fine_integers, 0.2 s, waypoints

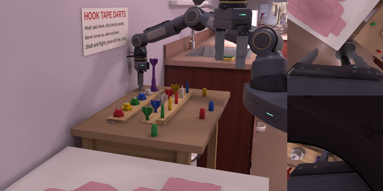R 494 -641 876, 0 0 -100, -1 -100 0, 37. L 431 269 1140, 0 0 -100, 0 -100 0, 110. Camera 781 1034 1266, -17 -95 -26, -98 18 0
49376,-64083,87558,-31369,203,53,3673,43089,26919,113961,-31405,1,29,11000

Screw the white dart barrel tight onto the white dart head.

49364,-64063,86145,-31388,328,57,0,43151,26953,113935,-31414,-6,28,11000
